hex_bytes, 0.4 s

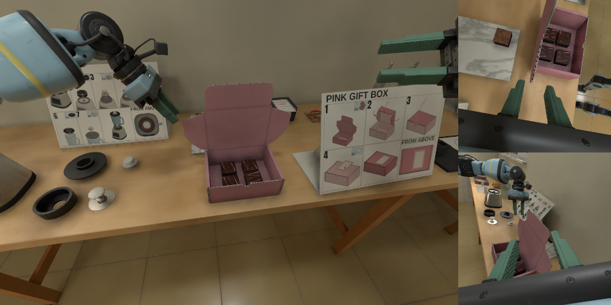R 261 90 319, -90 19 40, 27 -49 83, 51. L -151 254 426, 50 86 8, 15 0 -99, 32. Base. Head 0 43. Camera 477, 0 68 73, 100 0 0

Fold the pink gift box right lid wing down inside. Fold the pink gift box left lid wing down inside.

5EF8C4A209F84FA7ACABF800800800800800800B58800800800800800
